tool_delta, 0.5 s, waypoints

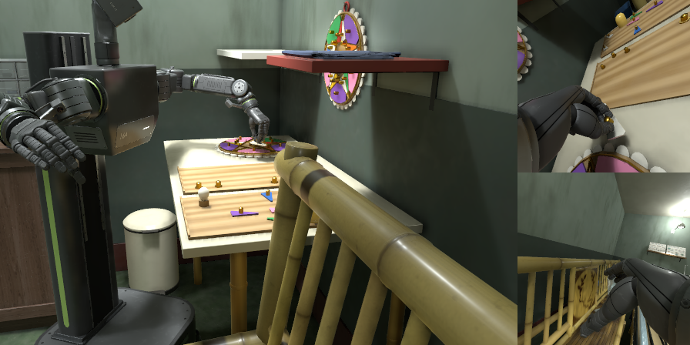R -262 178 609, 69 69 -20, 32 -54 -77, 81, tips 13 -10 103, 18 89 104, 3 90 105, -11 90 102, -24 88 86. L -2 351 1612, 0 100 -1, -71 1 70, 5, tips 13 -31 105, 20 -49 106, 5 -46 105, -8 -34 52, -18 -33 47. Base. Camera 437, 0 29 96, 100 -1 0

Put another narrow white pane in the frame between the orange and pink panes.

R500500500500500500500i500500500m500500500r500500500 L397571508499499492495t501496499i499505499m500501500r500500500l500500500 B500500500
